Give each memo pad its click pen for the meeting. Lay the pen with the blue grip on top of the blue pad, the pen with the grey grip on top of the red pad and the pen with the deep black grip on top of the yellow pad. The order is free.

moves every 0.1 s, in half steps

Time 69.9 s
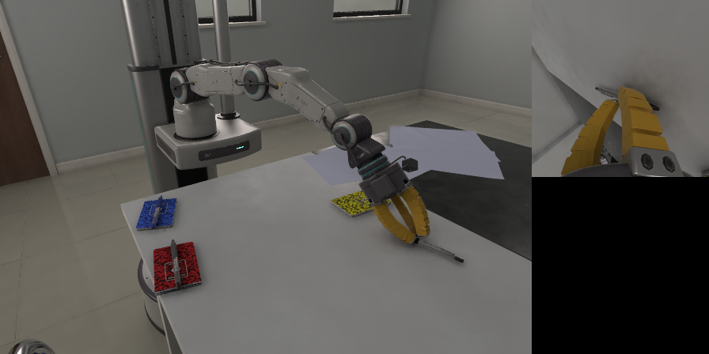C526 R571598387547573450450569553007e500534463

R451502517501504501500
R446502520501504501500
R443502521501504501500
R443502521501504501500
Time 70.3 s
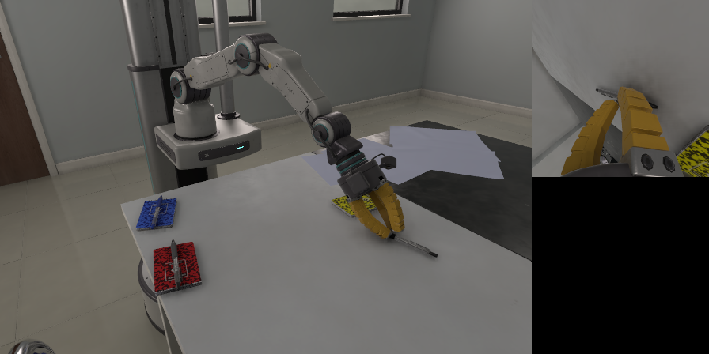C526 R560598391546573449452569554007e495520464

R441502522501504501500
R443502521501504501500
R444502522501504501500
R446502523501504501500
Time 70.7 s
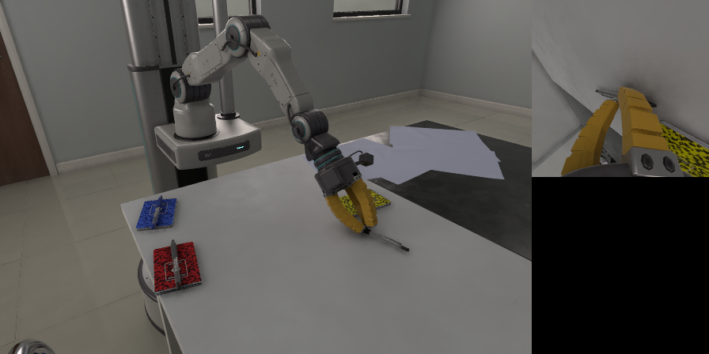C526 R549598396544573447453568556007e491510465

R446502523501504501500
R446502523501504501500
R447502525500504500500
R449502526500504500500
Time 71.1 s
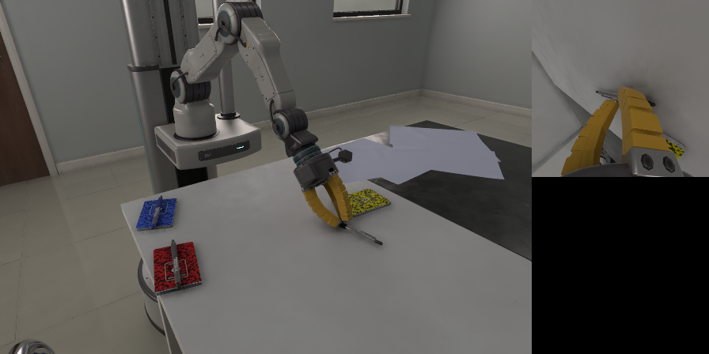C526 R538598402542573446455568557007e487503467

R449502526503506500500
R453502524503504500511
R471498514500502500500
R489496503500500500518
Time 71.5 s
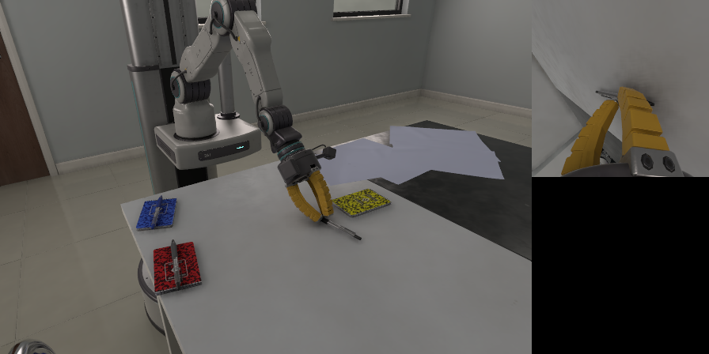C526 R530598406541573445456568559007e483498468

R498494496
R500492497500500500531
R500492497
R499490499
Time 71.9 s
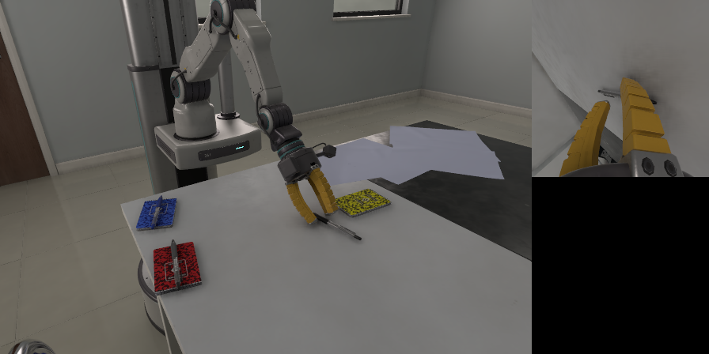C526 R530597406541573445456568559041e483497469

R499476499
R497464500
R500472500
R500490500
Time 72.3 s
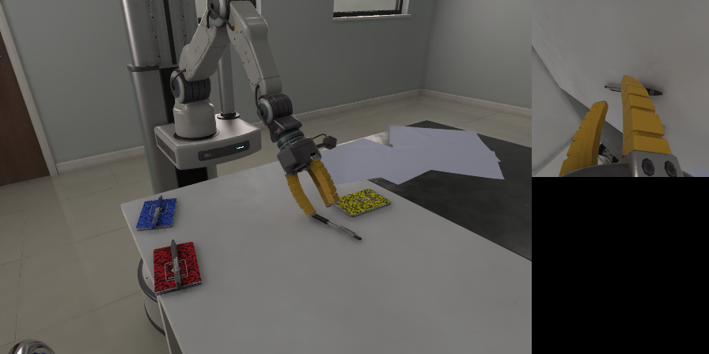C526 R530591406541573445456568559044e481494471

hold
hold
R497500500509504503500
R496500502517508505500
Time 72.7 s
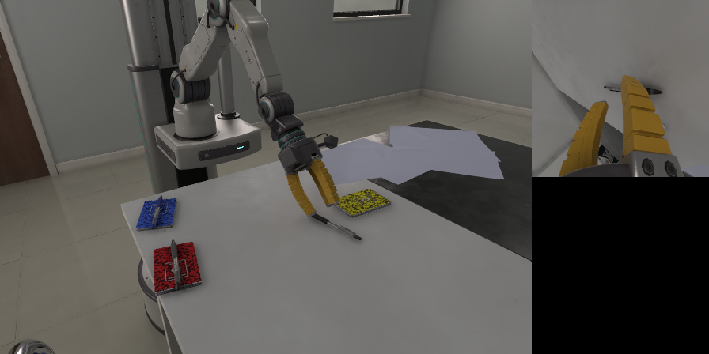C526 R530591406539576448456565562044e481493471

R494500500526512508500
R496500502532514510500
R494500503533516511500
R494498503532516513500
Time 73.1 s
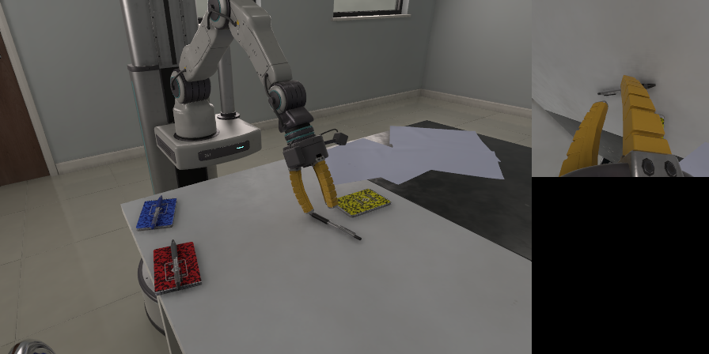C526 R529591407528589463460546579044e481494470

R493498502532516513500
R494500503530518514500
R494500503530518514500
R494498503529518516500
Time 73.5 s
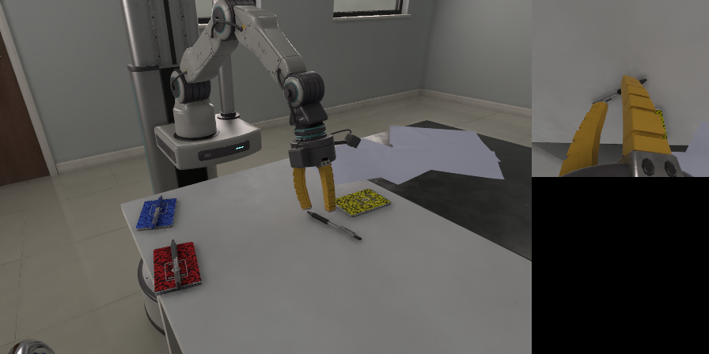C526 R528591407514597481468522592044e484500467

R494498503529518516500
R494498503528518517500
R494500503522514515500
R494500503515510511500
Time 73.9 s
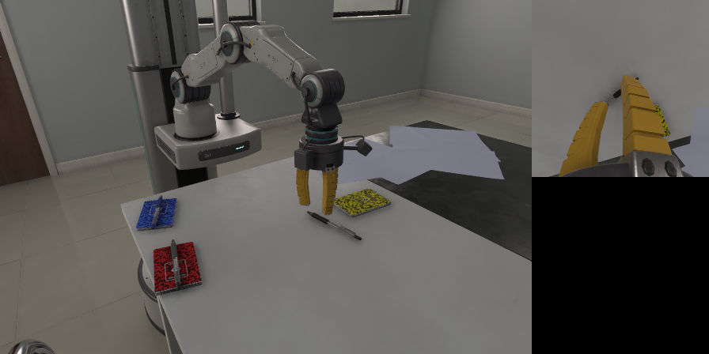C526 R528591408502600497477504597044e488513461

R496498502509506505500
hold
hold
hold
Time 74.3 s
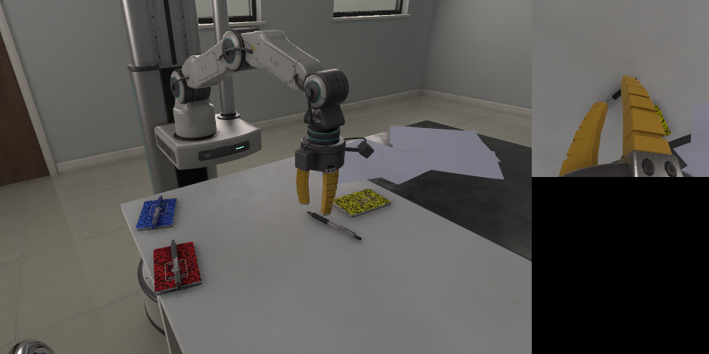C526 R527591408500600500479500598044e489516460

R497524503500502500500
R495548506500502500492
R495548506500502500500
R497532503499500499476
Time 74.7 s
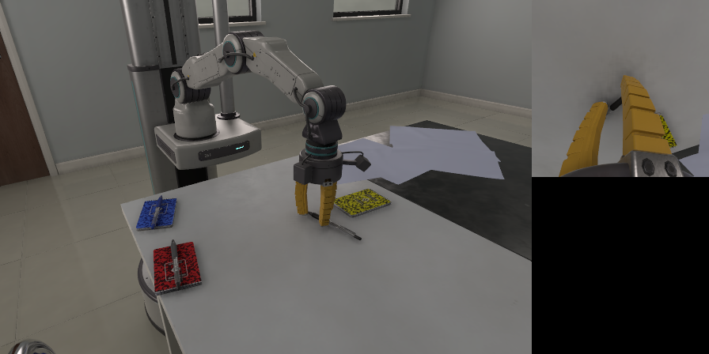C526 R527599409500600500481500598044e489518460

R499518501
R500510500500500500471
R499506499
hold
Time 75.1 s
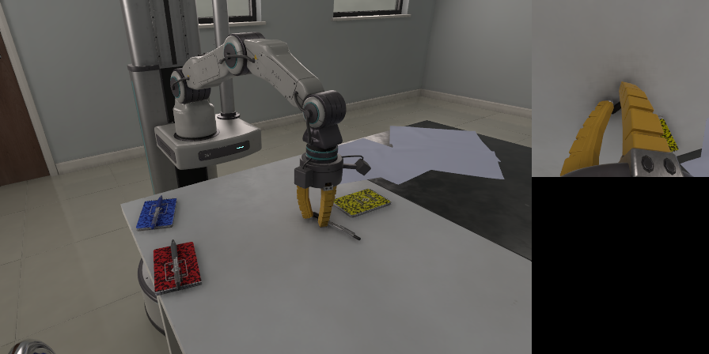C526 R527601409500600500480500598020e489519459

R496506499500500500485
R496506499
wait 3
R496506499500500500493
hold
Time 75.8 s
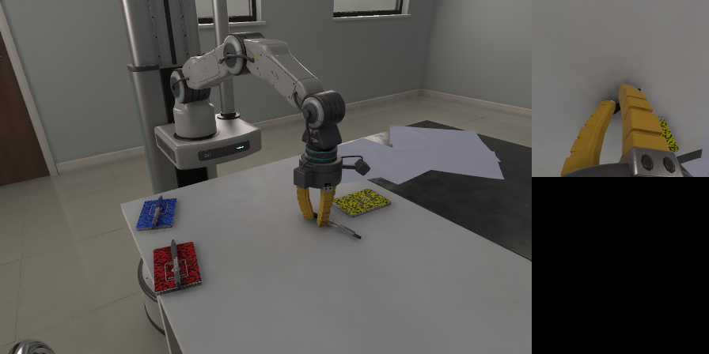C526 R527601409500600500480500598017e489519459

hold
hold
R497488500
R499470499501498501500
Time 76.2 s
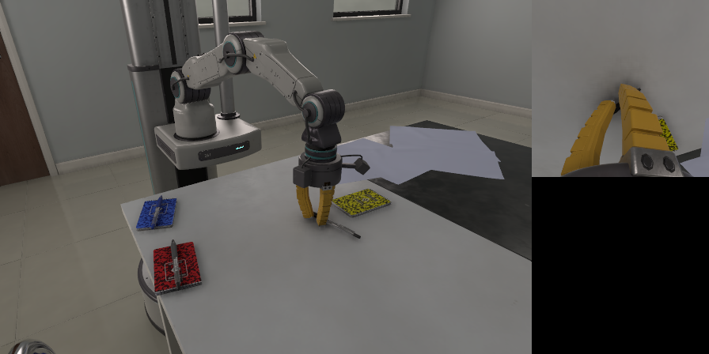C526 R527600409500600500481500598016e489518459

R501462501500486500504
R506466505500474500500
R512470508500466500500
R516470509500462500500
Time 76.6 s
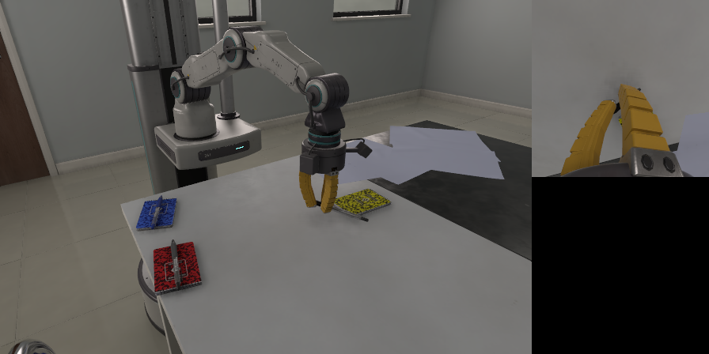C526 R529592410500600500461500592016e489516461

R519474512500462500500
R520476513500462500500
R522482515500462500500
R525486517500462500500
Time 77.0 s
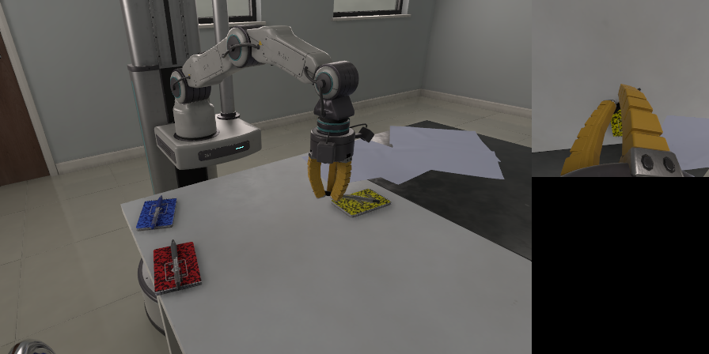C526 R534588413500600500436500577016e491515463

R526490519500460500500
R526494519500460500500
R526500519500462500500
R528504517500462500500
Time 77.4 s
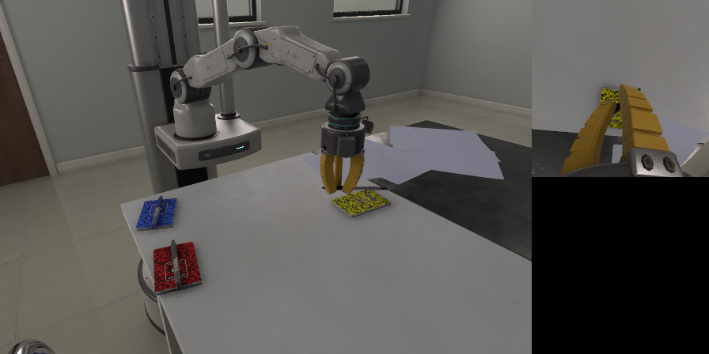C526 R540587417500600500417500555016e495516465

R526508516500462500500
R526512516500462500500
R522516515500462500500
R519520515500462500500
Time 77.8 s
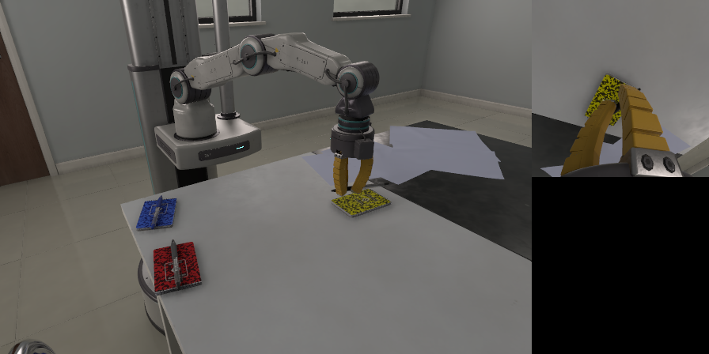C526 R545590420500600500404500529016e498520466

R515518511499470499500
R509514505500480500500
R501506501500488500500
hold
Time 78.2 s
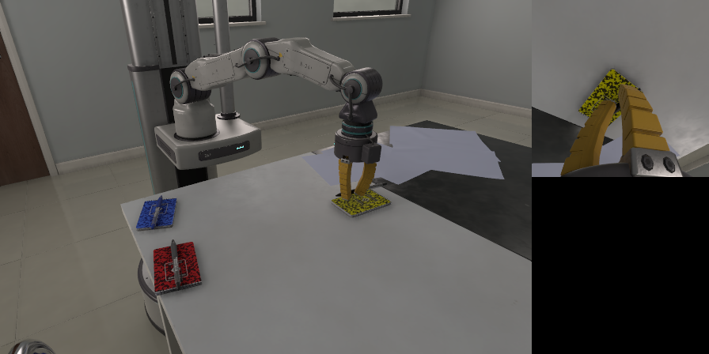C526 R547593422500600500401500515016e500522467

hold
R499498499
hold
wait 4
R496498499
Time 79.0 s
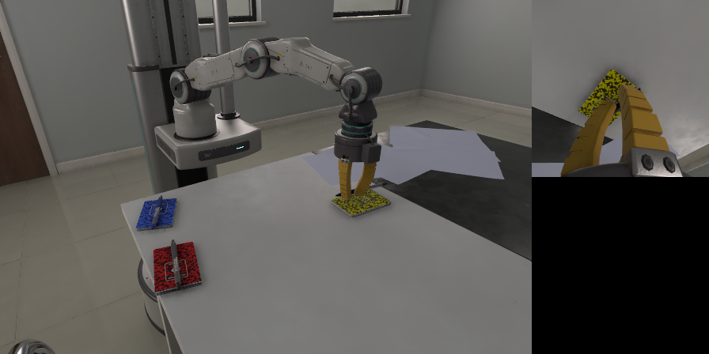C526 R547593421500600500401500515016e500522467

hold
hold
hold
R499516501
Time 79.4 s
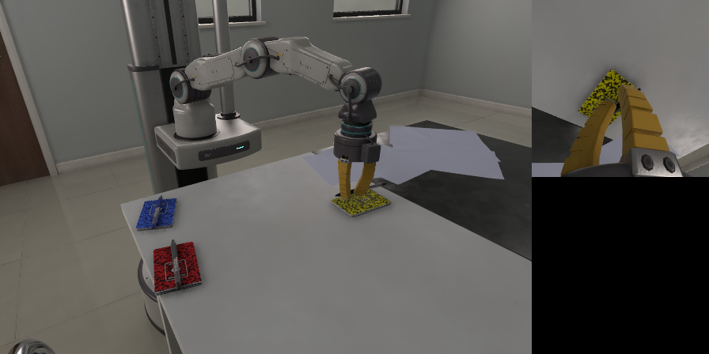C526 R547593421500600500401500515016e500522467

R499530501
R497530500
R499520499500500500514
hold
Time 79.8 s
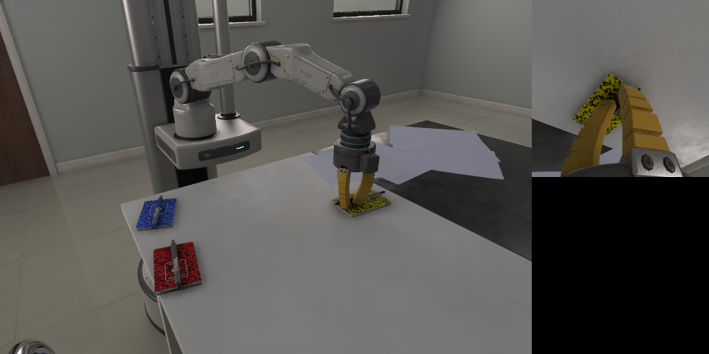C526 R547598421500600500401499515016e500524467

hold
hold
hold
hold
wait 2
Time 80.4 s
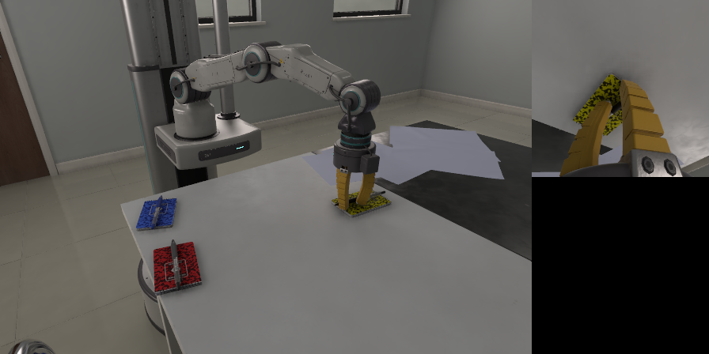C526 R547598421500600500401500515030e500525467

R497482500500500500510
R497460500500500500530
R494440503
R488430510
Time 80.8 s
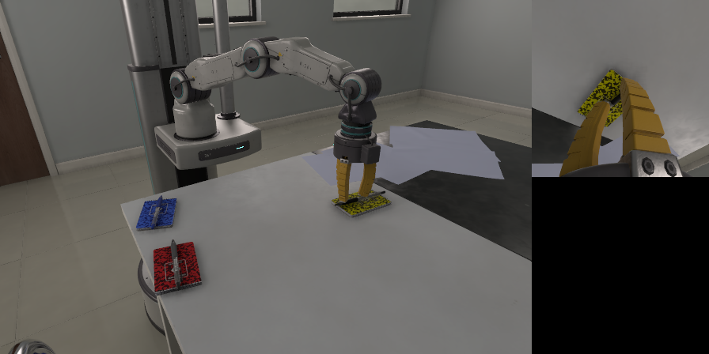C526 R547591422500600500401500515040e500521467

R478422521
R467422530
R458426537
R455434540500500500500
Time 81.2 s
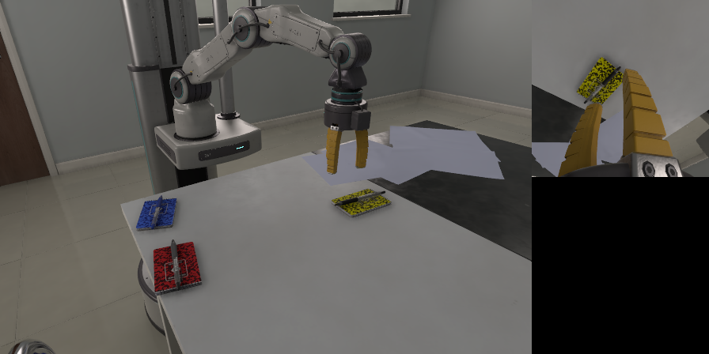C526 R541575428500600500401500515062e494503473

R462448535
R470464527
R484484515
R493496505
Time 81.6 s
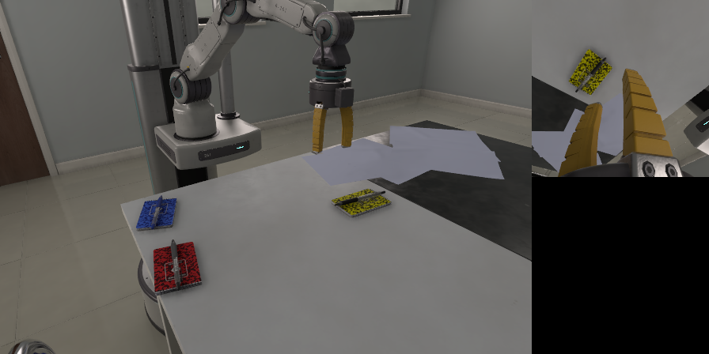C526 R535567434500600500401500515062e488492479

hold
hold
hold
hold
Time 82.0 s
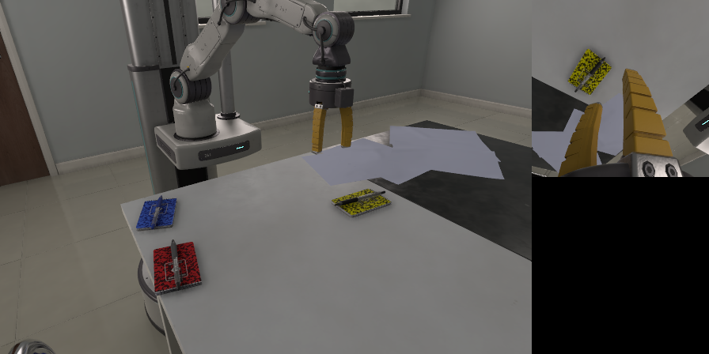C526 R535567434500600500401500515062e488492479

hold
hold
hold
hold
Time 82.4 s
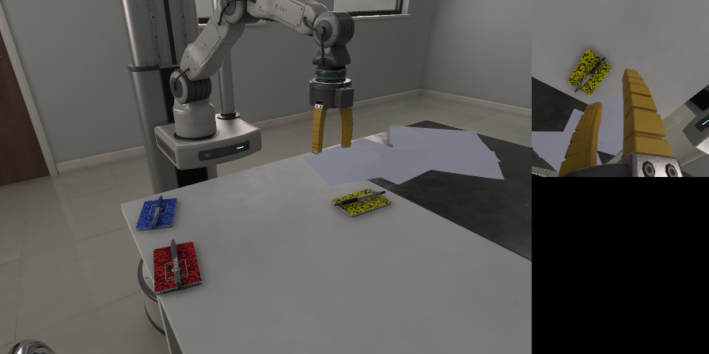C526 R535567434500600500401500515062e488492479

hold
hold
hold
hold
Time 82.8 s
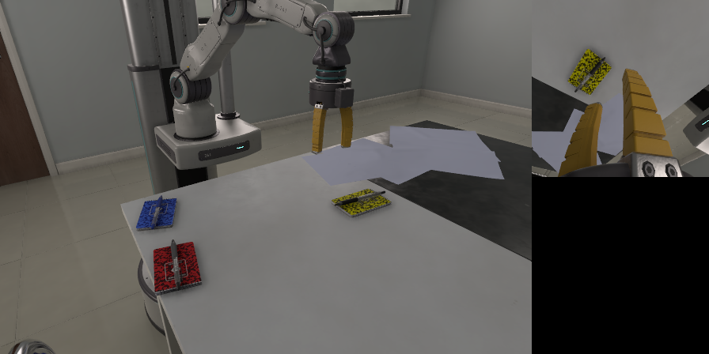C526 R535567434500600500401500515062e488492479

done
